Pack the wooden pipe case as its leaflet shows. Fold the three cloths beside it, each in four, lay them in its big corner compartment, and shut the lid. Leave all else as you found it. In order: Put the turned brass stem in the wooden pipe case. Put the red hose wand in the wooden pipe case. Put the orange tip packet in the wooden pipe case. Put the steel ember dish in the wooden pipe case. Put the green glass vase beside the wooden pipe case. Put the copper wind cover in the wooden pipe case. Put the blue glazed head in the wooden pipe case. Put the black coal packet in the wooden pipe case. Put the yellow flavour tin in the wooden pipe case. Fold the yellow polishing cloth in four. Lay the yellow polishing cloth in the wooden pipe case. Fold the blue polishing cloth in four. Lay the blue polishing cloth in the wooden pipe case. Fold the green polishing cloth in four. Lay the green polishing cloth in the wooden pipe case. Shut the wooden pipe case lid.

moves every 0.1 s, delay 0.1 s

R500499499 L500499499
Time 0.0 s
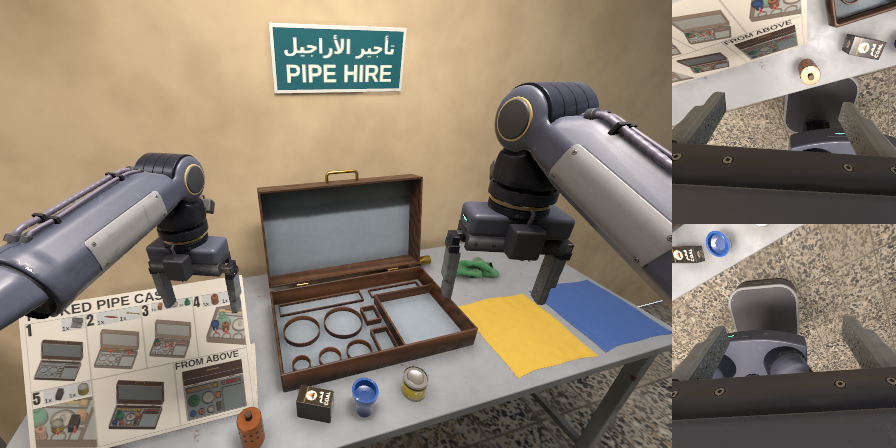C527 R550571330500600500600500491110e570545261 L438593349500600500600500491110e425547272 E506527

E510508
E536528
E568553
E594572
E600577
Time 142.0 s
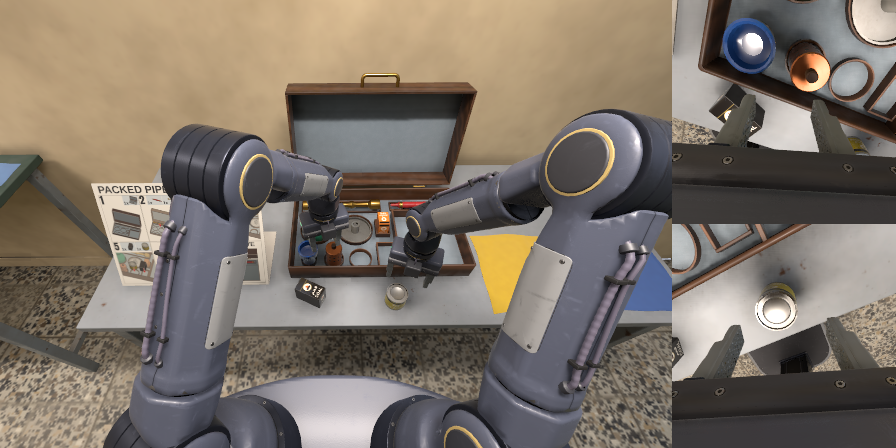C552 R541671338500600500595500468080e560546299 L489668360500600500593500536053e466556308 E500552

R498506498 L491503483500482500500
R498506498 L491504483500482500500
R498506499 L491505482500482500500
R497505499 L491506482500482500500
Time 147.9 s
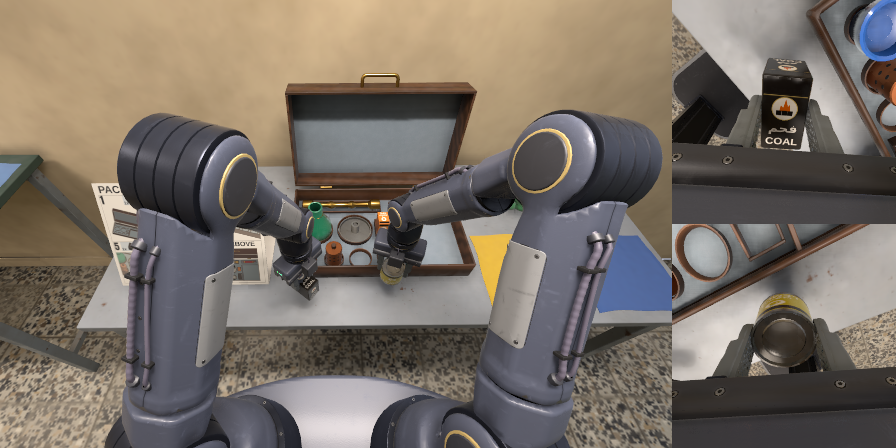C552 R531670346500600500595500467055e554549304 L475672337500600500564500577039e464546297 E500552

R472499538 L492491497500519500500
R473504536e485523523 L492492497500518500500
R478513530 L493493497500516500500
R484521521 L494493497500514500500
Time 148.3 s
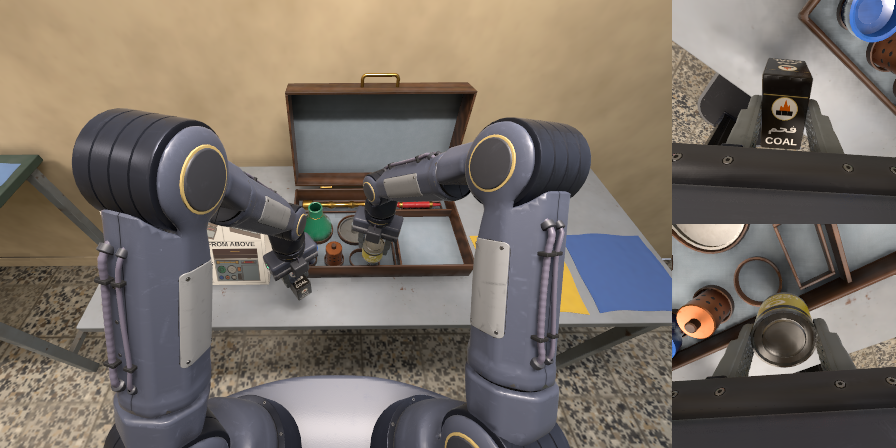C552 R520670361500600500595500467055e547556312 L472669336500600500582500557039e458544295 E500552

R492524511 L495494497500512500500
R496523505 L496495498500510500500
R499518501 L497496498500508500500
R499513500 L498497498500505500500
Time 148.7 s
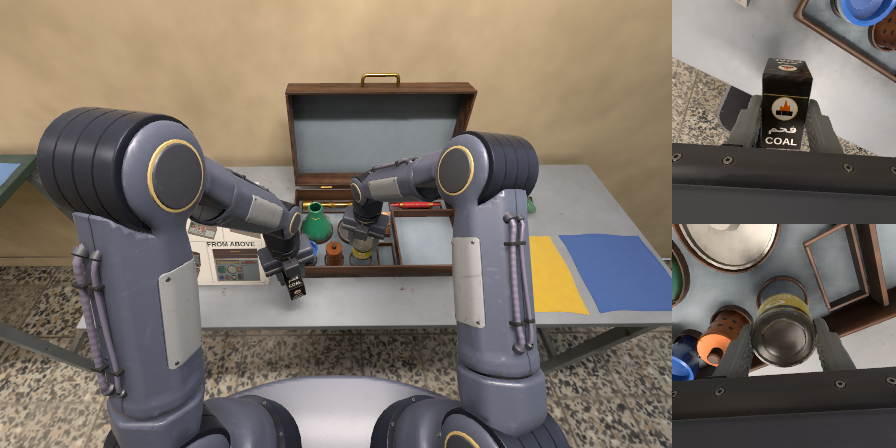C552 R515679367500600500594500467055e543565319 L469667335500600500591500541039e454543294 E500552

L499498499500503500500
R500501500
L500499499
hold
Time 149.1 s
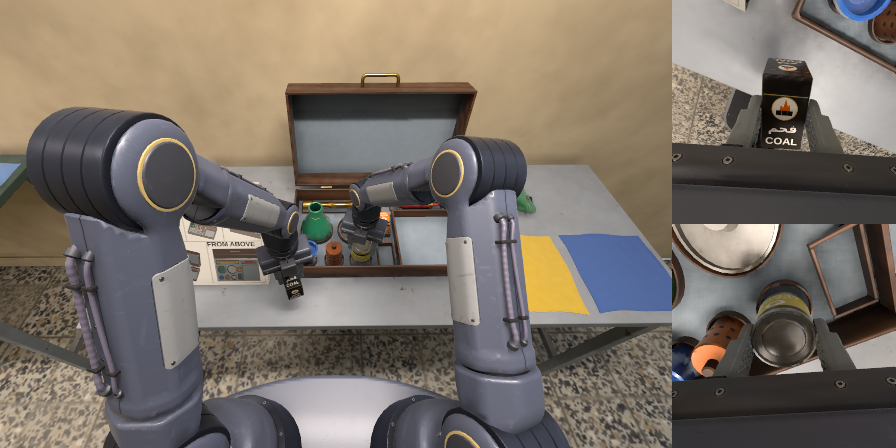C552 R515683368500600500594500467055e542567320 L469666335501600500593500536039e453543294 E500552

R500500498
R500504498
R501508498
R501509498
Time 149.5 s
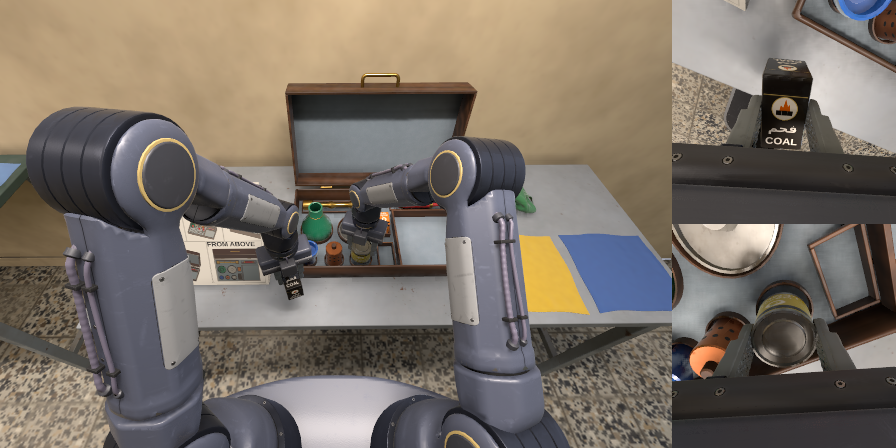C552 R515684368500600500595500467055e542568320 L469666335500600500593500536039e453543294 E500552

R501507499500499499500
R500503499
R500501499500500500500
hold
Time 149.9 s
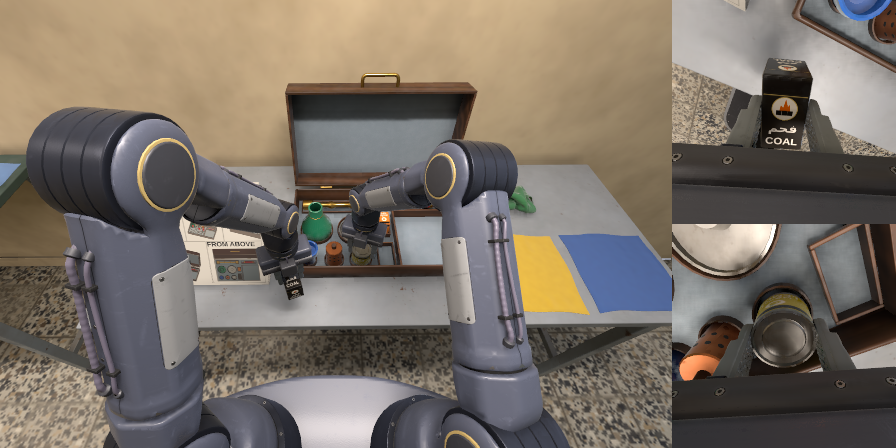C552 R515687367500600500595500468055e541570322 L469666335500600500593500536039e453543294 E500552

R500499499
hold
R499499499
R500500499
R500502499
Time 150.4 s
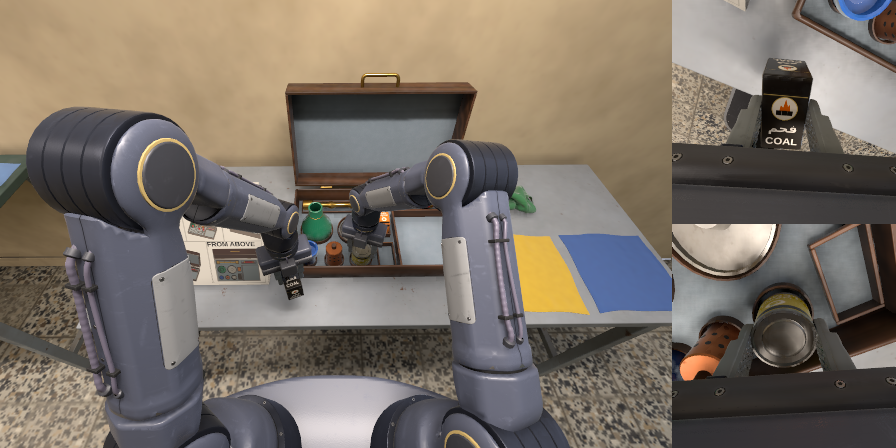C552 R515687367500600500595500468055e541570322 L469666335500600500593500536039e453543294 E500552

R500503499
R500504499
R500504499
R500505499
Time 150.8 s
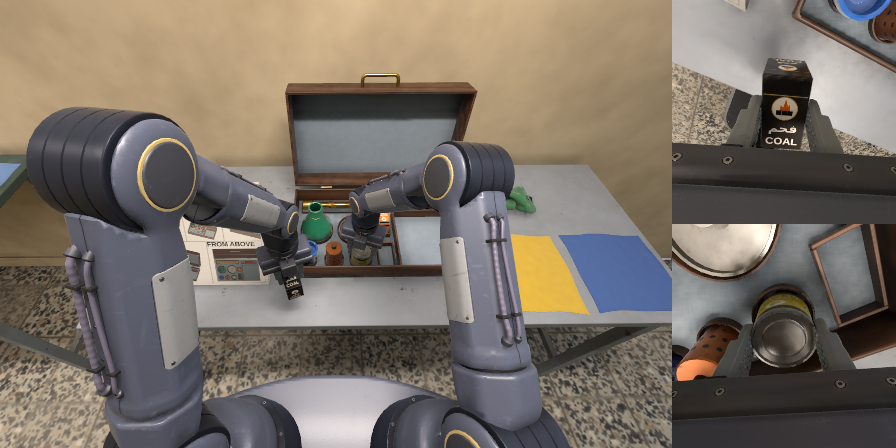C552 R515689367500600500595500468055e541571322 L469666335500600500593500536039e453543294 E500552

R500504500
R500504499
R500503499
R500502499
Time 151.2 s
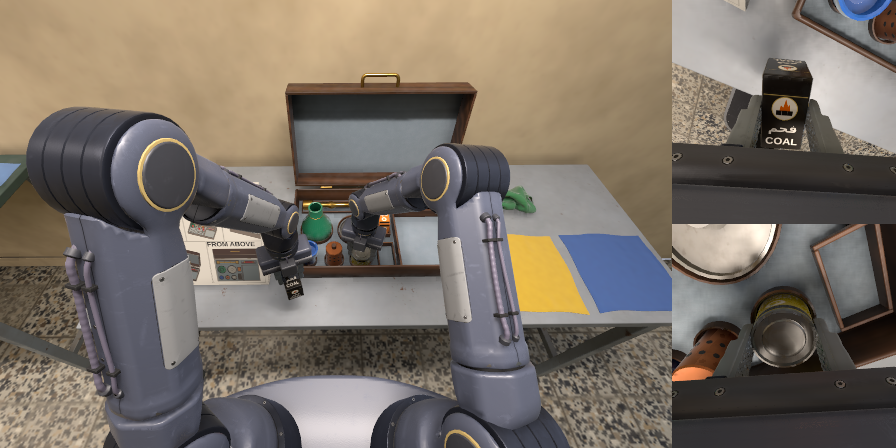C552 R515691367500600500595500468055e540572323 L469666335500600500593500536039e453543294 E500552

R500499499
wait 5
R500499499500500500511
hold
hold
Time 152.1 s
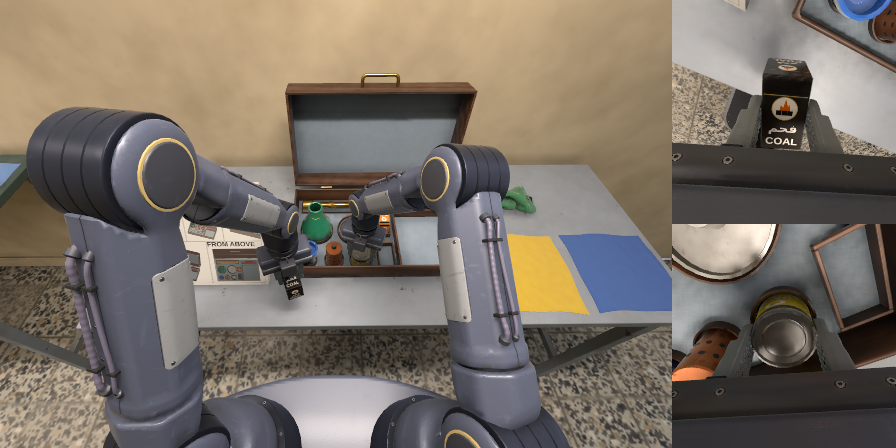C552 R515691367500600500595500468054e540572323 L469666335500600500593500536039e453543294 E500552

hold
hold
hold
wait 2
R500491499
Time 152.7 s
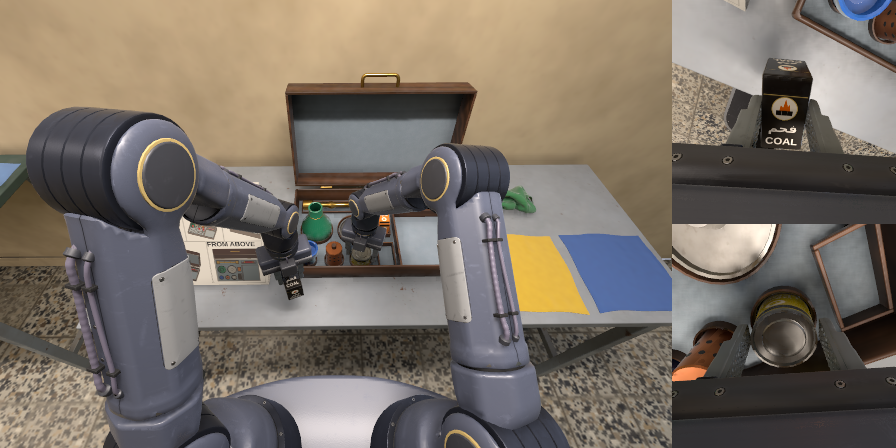C552 R515691367500600500595500468065e540572323 L469666335500600500593500536039e453543294 E500552

R500483499
R500476499
R500475499
R500478499
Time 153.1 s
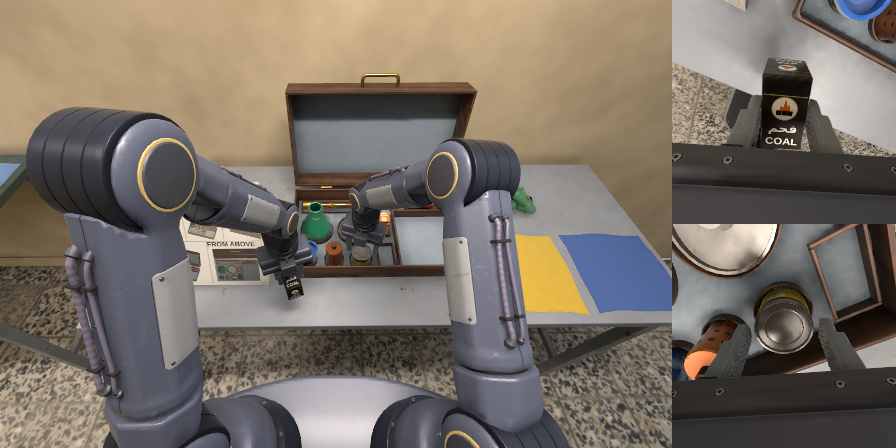C552 R515684367500600500595500468065e541569321 L469666335500600500593500536039e453543294 E500552

R501485499
R501492499
hold
R500499499
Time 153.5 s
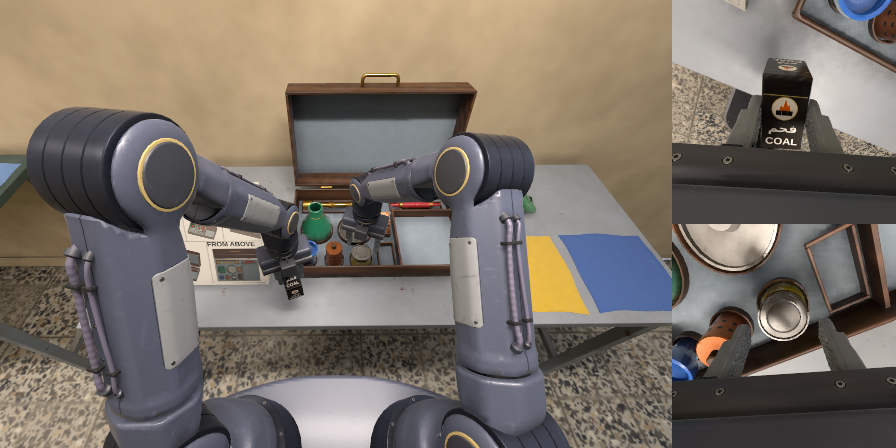C552 R515679367500600500595500468065e542565319 L469666335500600500593500536039e453543294 E500552

hold
R501498499
R505493498 L501499500500501500500
R511486495 L503499500500503500500
R518478493 L505499501500505500500
R524472491500500501500 L508499502500506500500
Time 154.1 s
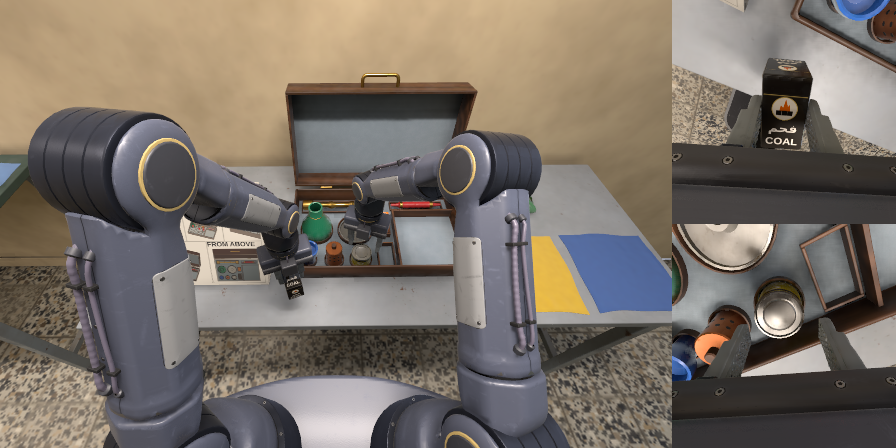C552 R517676367500600500595500468065e544563317 L469666335500600500594500535039e453543294 E500552

R532470488500499501500 L513498505500506500500
R539471485500497500500 L518498507501506500500
R544476484500496500500 L521498507501506500500
R545481483500494500500 L522498507500506500500
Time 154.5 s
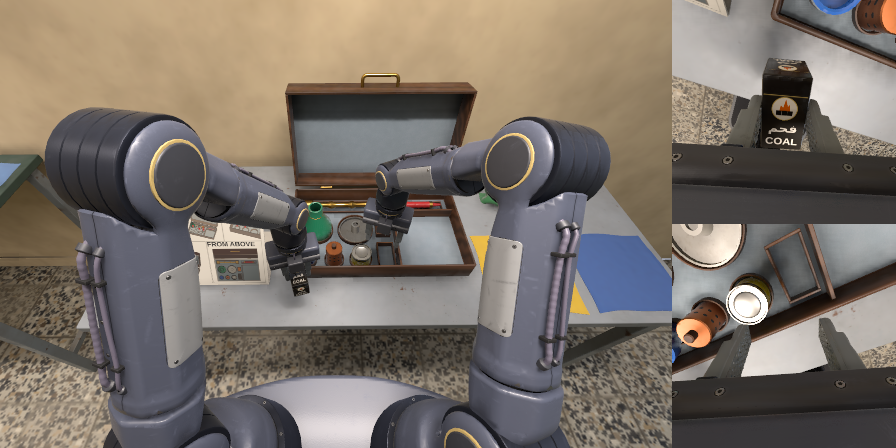C552 R529665363499600500595501469065e554554309 L474666338500600500596500527039e455544295 E500552

R545484483500493500500 L521498507500506500500
R546484483500493499500 L521498508500505500500
R545484483500494499500 L521498507500505500500
R546484482499493500500 L521498508500505500500
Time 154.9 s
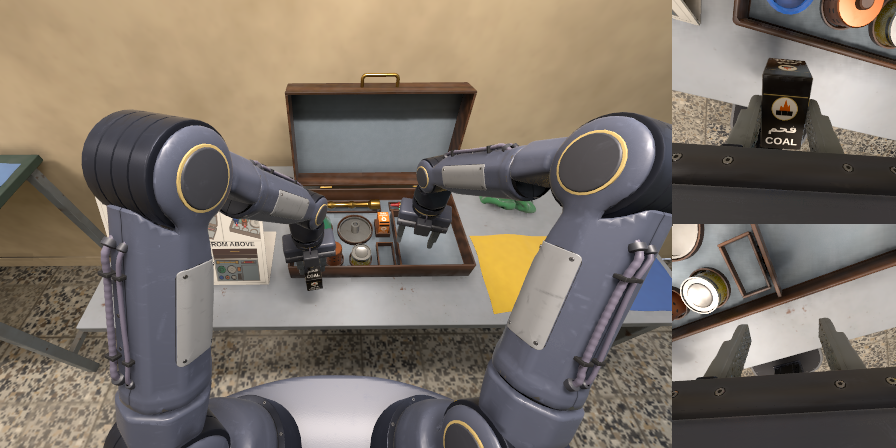C552 R548658356499600501598501478065e566547299 L483666341500600500598500518039e459546297 E500552

R546485483499493500500 L520499507500504500500
R547484483500493500500 L521499508501504500500
R546484483500493499500 L521498507501505500500
R545484483500494499500 L520497507500505499500
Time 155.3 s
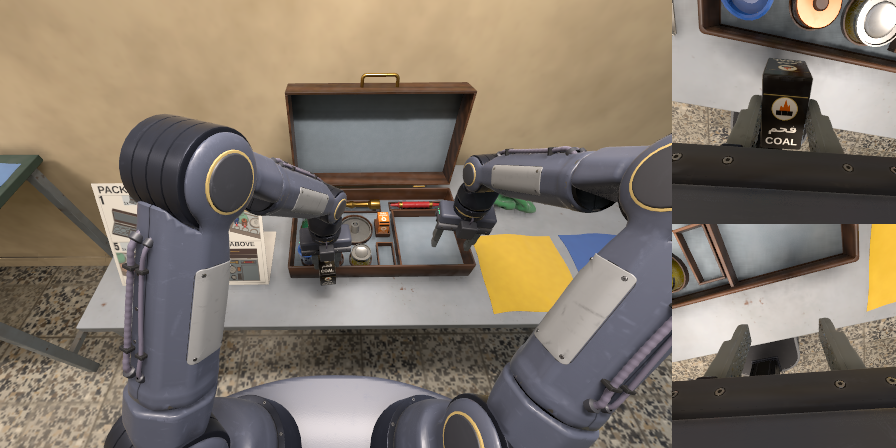C552 R570651349499600500599501489065e577543286 L493665345500600500599500511039e465549300 E500552

R540486484500494500500 L518498506500504499500
R535487486500495500500 L515499506500504500500
R530489488500495499500 L513499505500504500500
R524491491500496499500 L510498504
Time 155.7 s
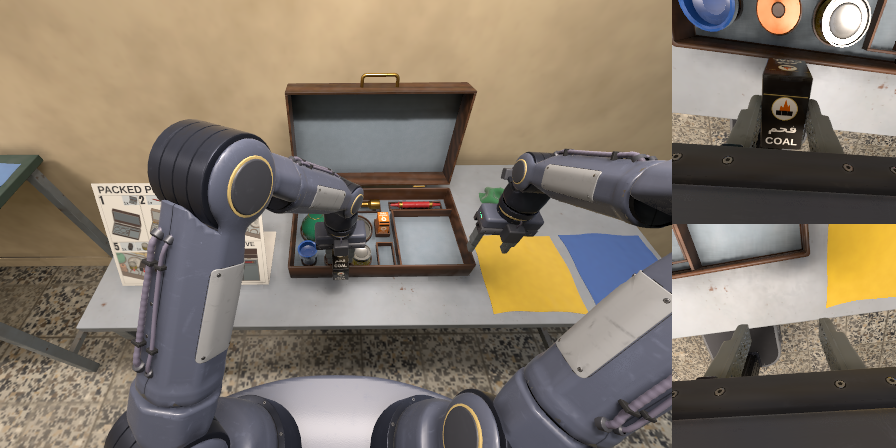C552 R585646344499600500600501497065e580542280 L500665348500600500600500505039e468551302 E500552

R517493493 L508499502501502500500
R512495494500499500500 L505499501
R506497496500499500500 L502499500
hold
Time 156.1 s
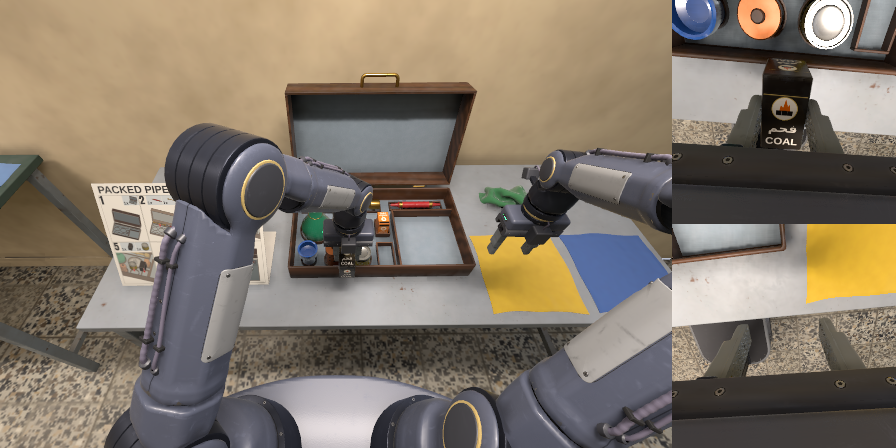C552 R593643341499600500600501501065e581541276 L503665350500600500600500502039e470553302 E500552

hold
hold
R499499499
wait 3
L505499503
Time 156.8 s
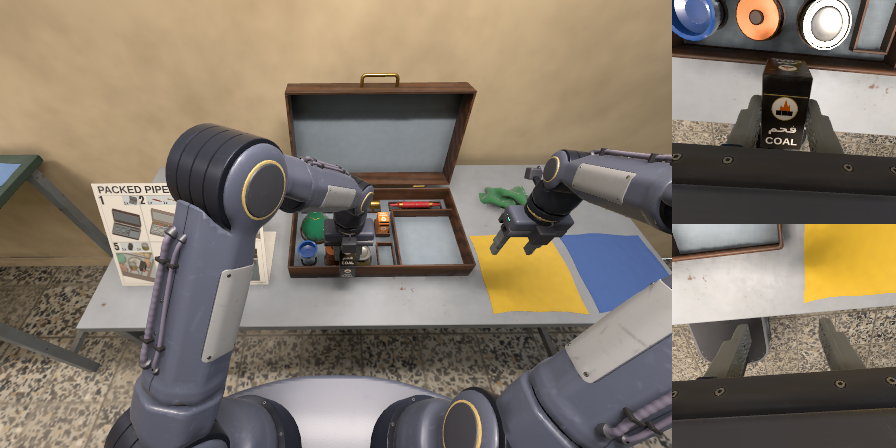C552 R594643341499600500600501501065e581541276 L503665350500600501600500502039e470553302 E500552

L512500508
L522501514
L528502518
L534502522
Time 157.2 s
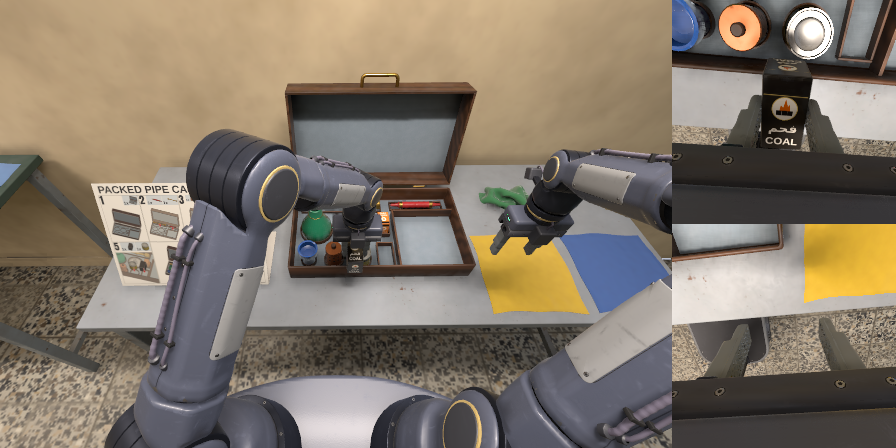C552 R594643341499600500600501501065e582541276 L510665354500600500600500502039e473556304 E500552

L536502524499500499500
L538504526
L536508524
L530515520
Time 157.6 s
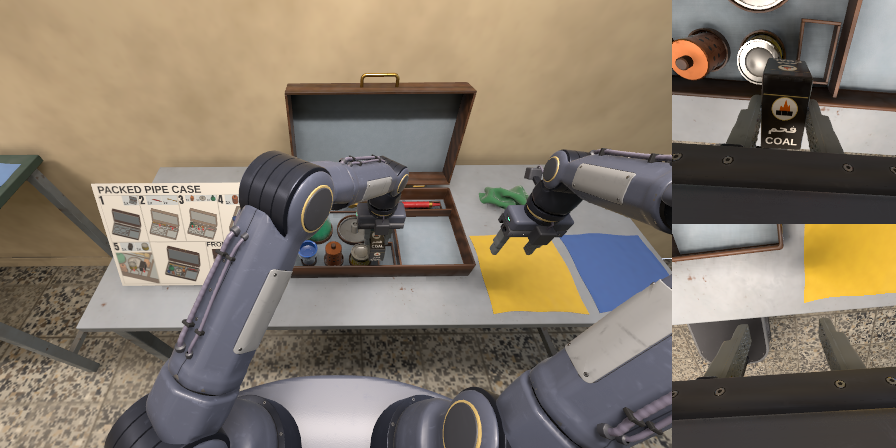C552 R594643341499600500600501501065e581541276 L525667365500600499600500502039e482567310 E500552

L520521514
L510524508
L505523504
L502518502
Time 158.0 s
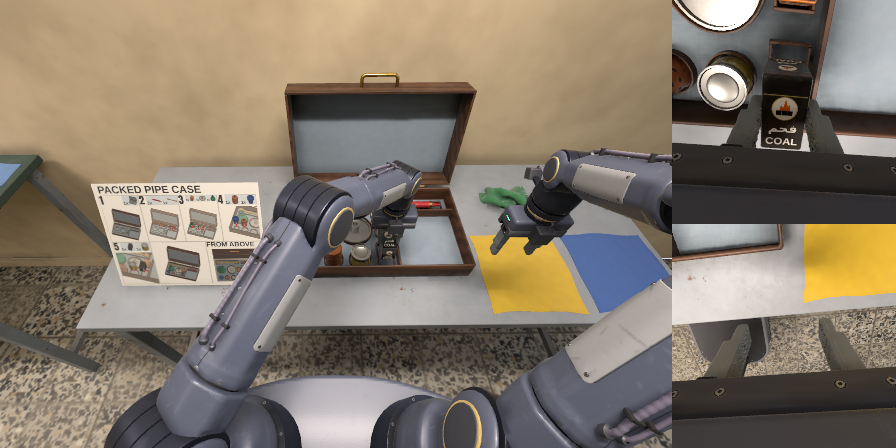C552 R593643341499600500600501501065e581541276 L533676370500600499600500502039e489581314 E500552

L500512502
L499505501
L499501499
hold
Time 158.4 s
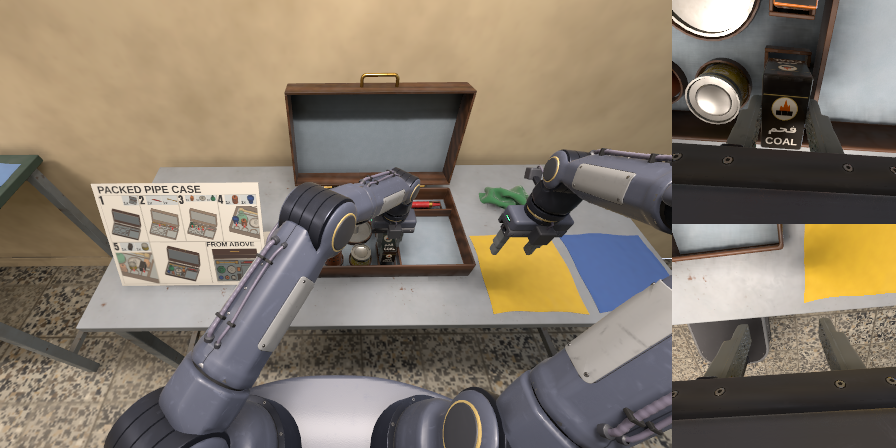C552 R593643341499600500600501501065e581541276 L533681371500600499600500502039e490586316 E500552

hold
L499502500
L500506500501500501500
L500507500
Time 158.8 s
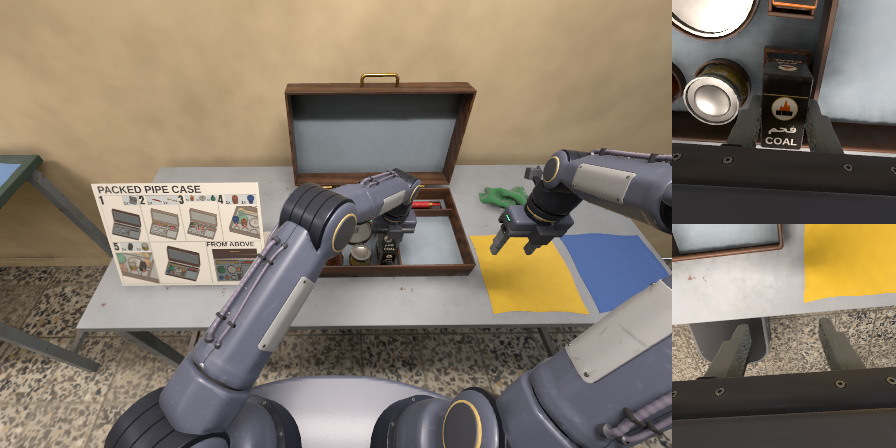C552 R594643341499600500600501501065e581541276 L533682371500600499600500502039e490586316 E500552

L500504500
L499502500
hold
hold
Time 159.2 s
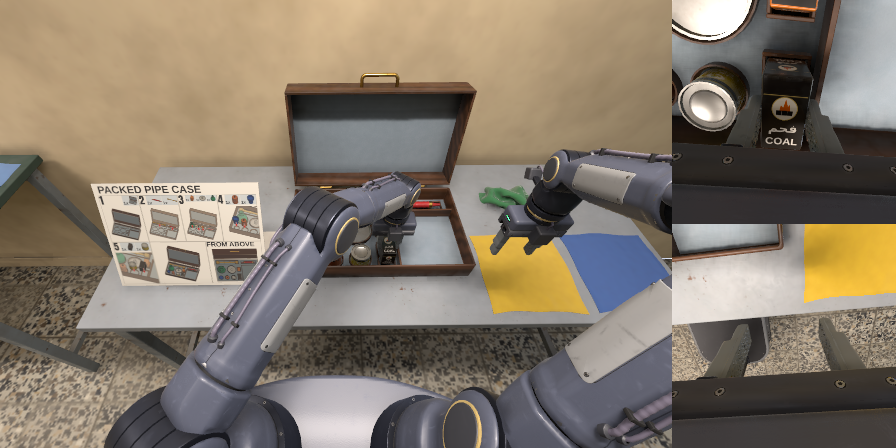C552 R593643341499600500600501501065e581541276 L533684371499600500600500502039e491588316 E500552

hold
L499499499
L499500499
L499501499
L499502499
L499503499
L499504499
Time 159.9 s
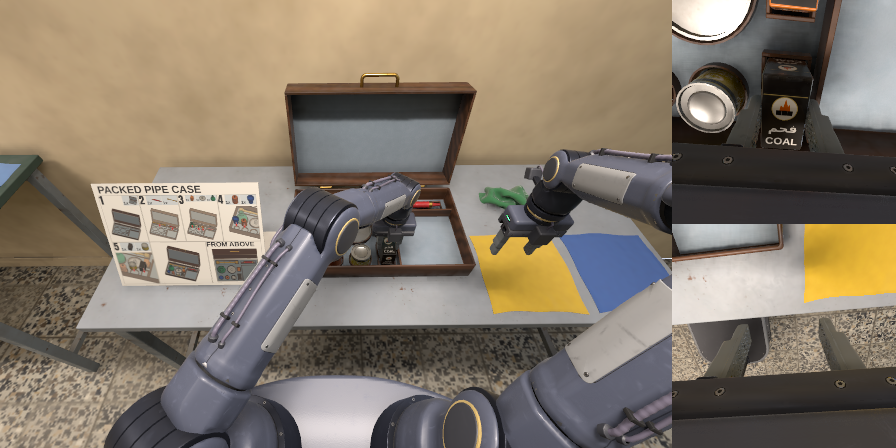C552 R593643341499600500600501501065e581541276 L533685371500600500600500502039e491589316 E500552

L499504499
L499504499
L499504499
L499505498
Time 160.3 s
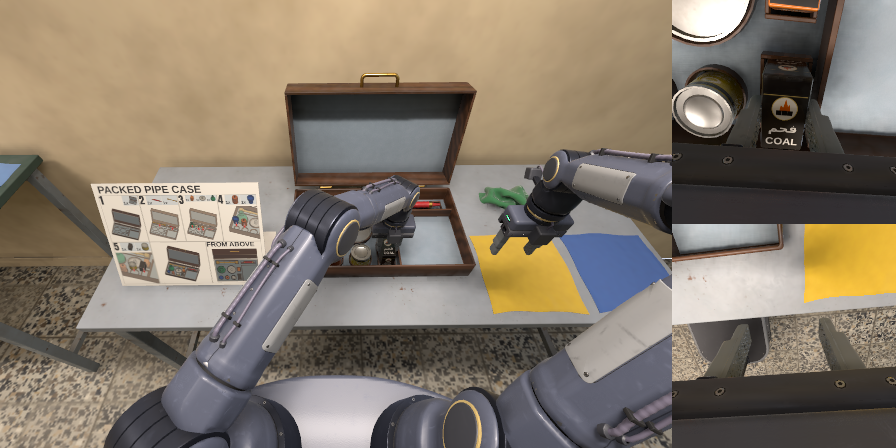C552 R593643341499600500600501501065e581541276 L534687371500600500600500502039e491590317 E500552

L499504498500501499500
L498504499
L498502500
L499499499
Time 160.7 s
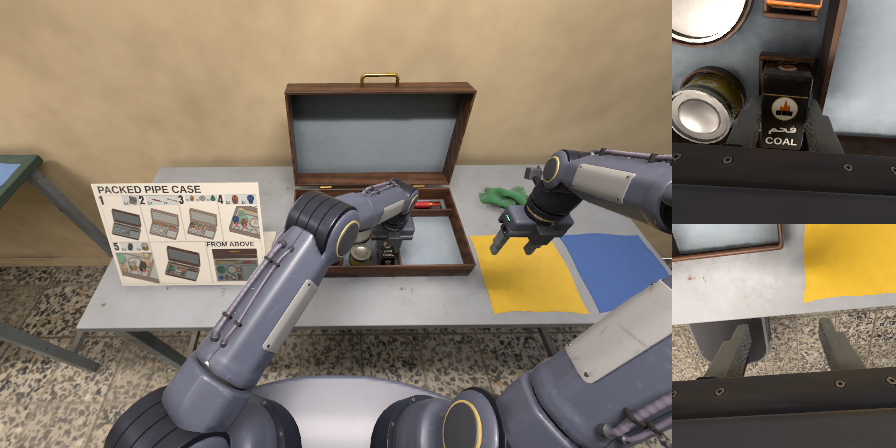C552 R593643341499600500600501501065e581541276 L533689371500600500600500502039e491591317 E500552

hold
hold
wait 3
L499499499500500500508
hold
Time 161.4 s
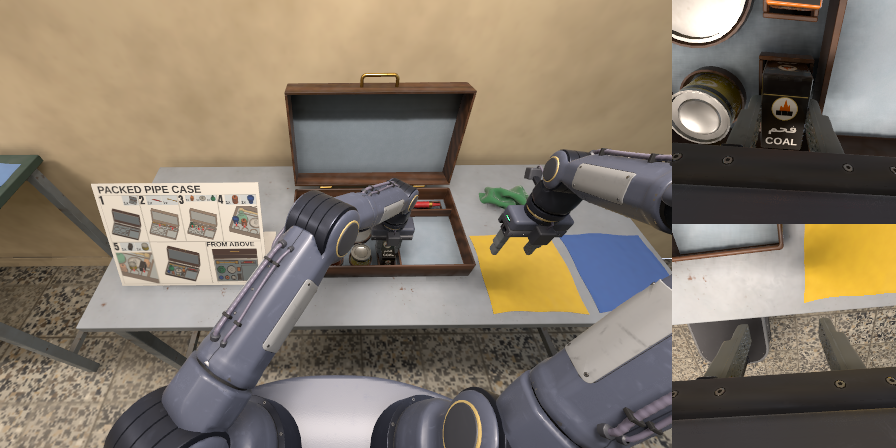C552 R593643341499600500600501501065e581541276 L533689371500600500600500501039e491591317 E500552

hold
hold
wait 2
L499492499
L498483499500499500500
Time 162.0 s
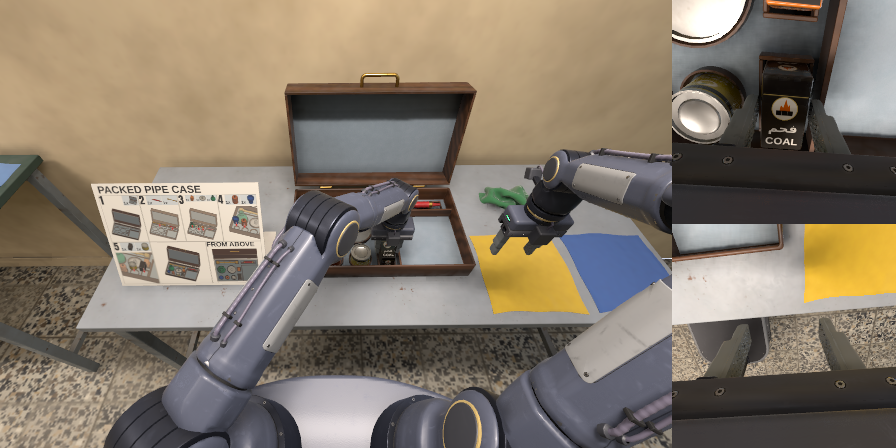C552 R593643341499600500600501501065e581541276 L533689371500600500600500502047e491591317 E500552

L498473499
L498467496
L497461491
L495459485
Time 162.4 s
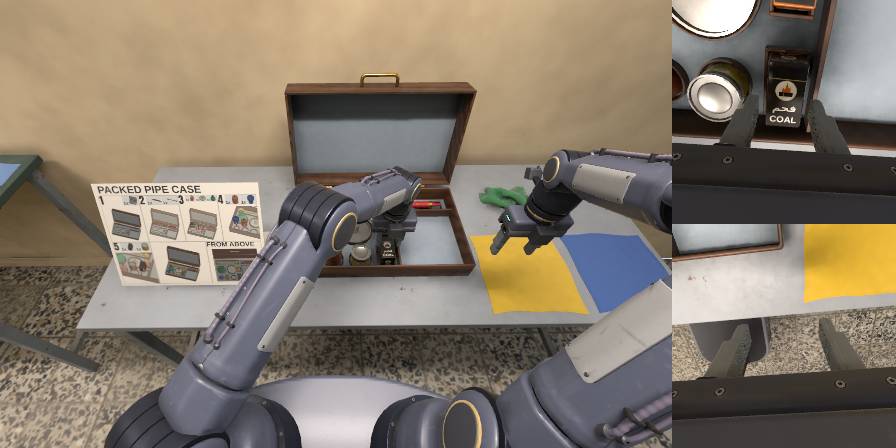C552 R593643341499600500600501501065e581541276 L533678370500600500600500502047e490585315 E500552

L494462482
L495469482
L495475484
L495479487
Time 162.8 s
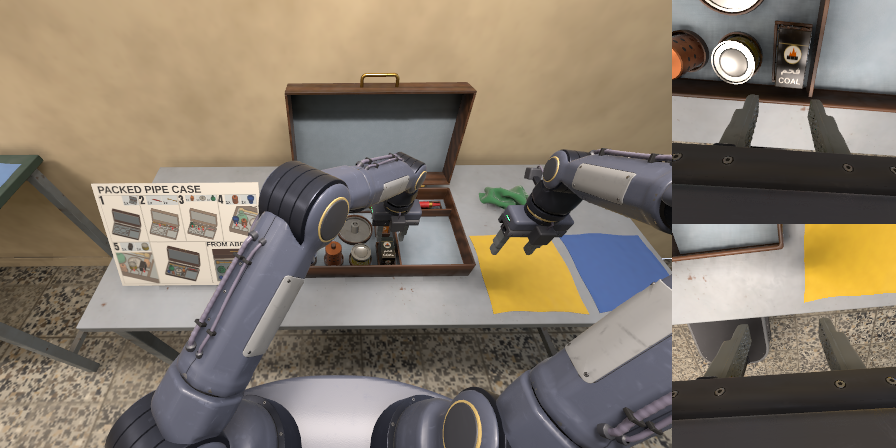C552 R594643341499600500600501501065e581541276 L531664364500600500600500502047e487571310 E500552

L496483490
L497488492
L498493495
hold
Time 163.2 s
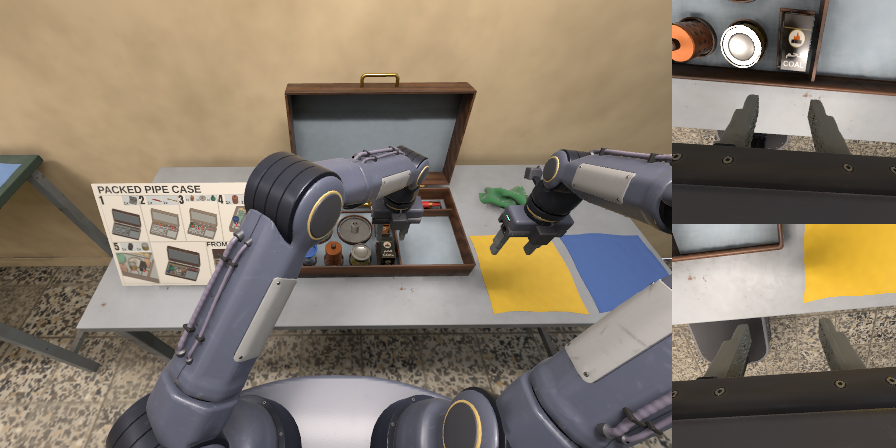C552 R594643341499600500600501501065e581541276 L530657360500600500600500502047e485564306 E500552

hold
hold
B500499500
B500494500
B500487500
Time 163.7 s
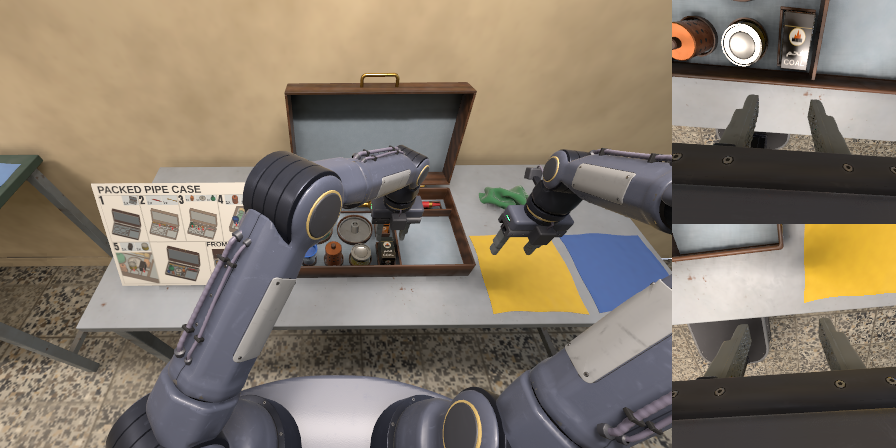C552 R594643341499600500600501501065e581541276 L530657360500600500600500502047e485564306 E500552

L501500499 B501480500
B501474500
B501468500
L499499499 B501462500
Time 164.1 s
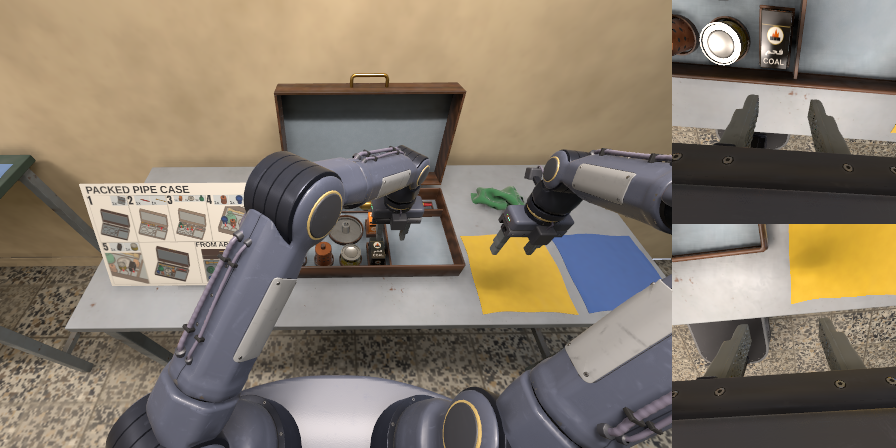C552 R594643341499600500600501501065e580541276 L531658360500600500600500502047e483565306 E500552

B501456500
B501449500
B501445500
B502439500
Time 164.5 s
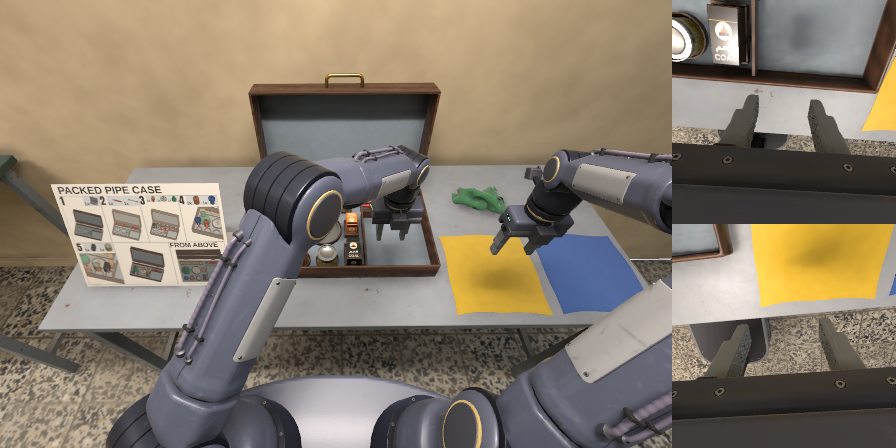C552 R594643341500600500600500501065e582541276 L531657360500600500600500502047e485564306 E500552

B502437500
B502432500
B502429500
B502427500
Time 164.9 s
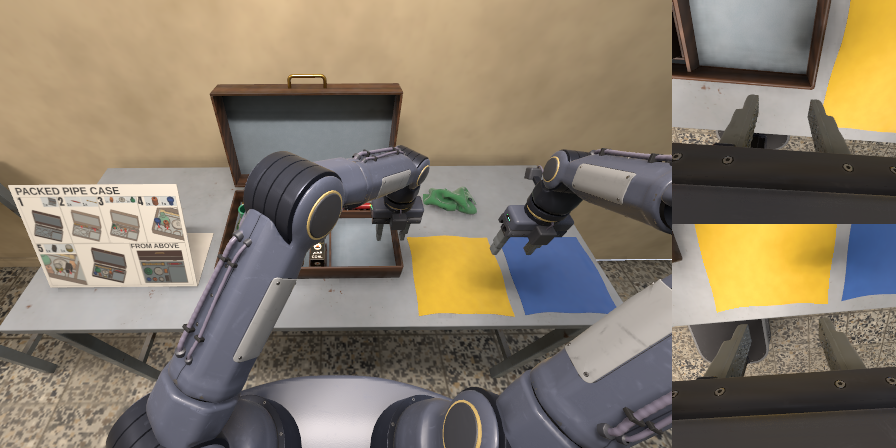C552 R594643341499600500600501501065e578541276 L531657360500600500600500502047e481565306 E500552

B502425500
B502422500
B502423500
B502423499
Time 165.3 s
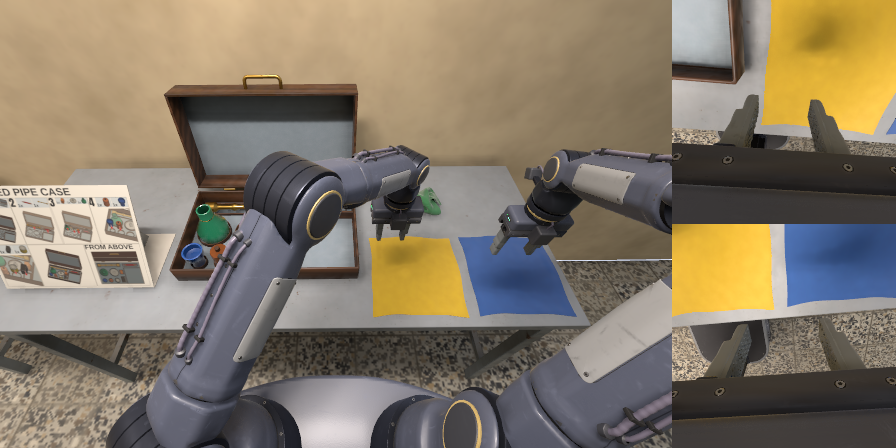C552 R594643341499600500600501501065e577541276 L531657360500600500600500502047e481564306 E500552

B502425499
B502424500
B502425500
B502428500
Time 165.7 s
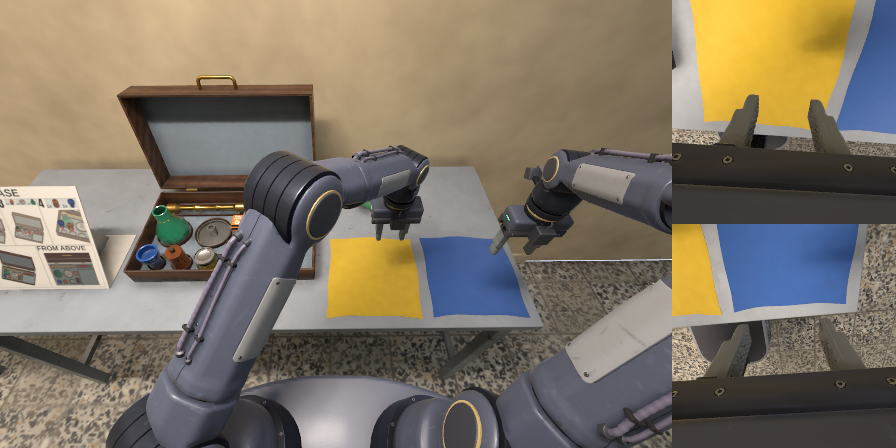C552 R593643341499600500600501501065e577541276 L530657360500600500600500502047e481564306 E500552

B502430500
B502435500
B501441500
B501444500
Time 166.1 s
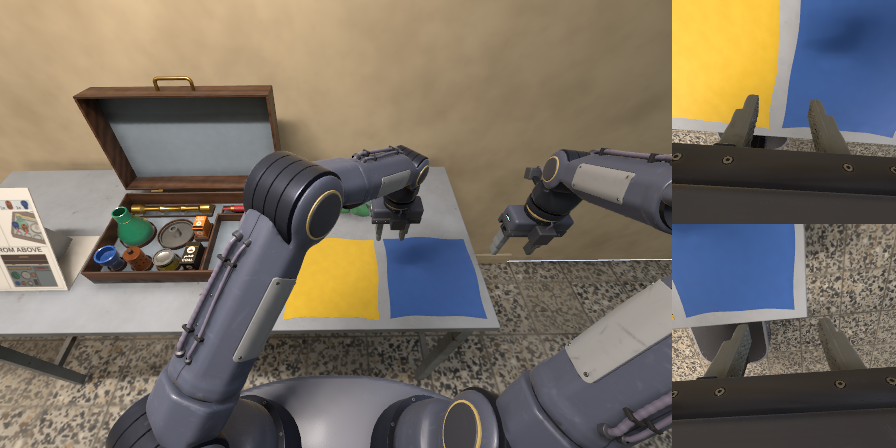C552 R593643341499600500600501501065e581541276 L530657360500600500600500502047e484564306 E500552

B501449500
B501454500
B501460500
B501466500
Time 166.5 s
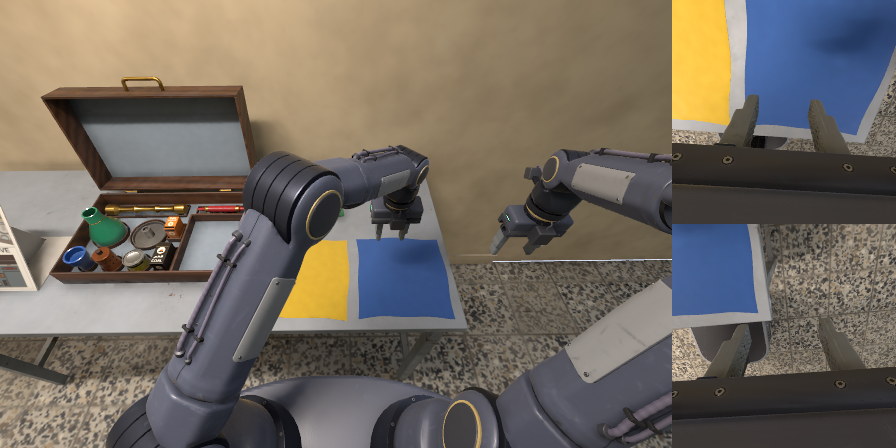C552 R593643341499600500600501501065e581541276 L530657360500600500600500502047e484564306 E500552

B501473500
B501479500
B501485500
B500493500
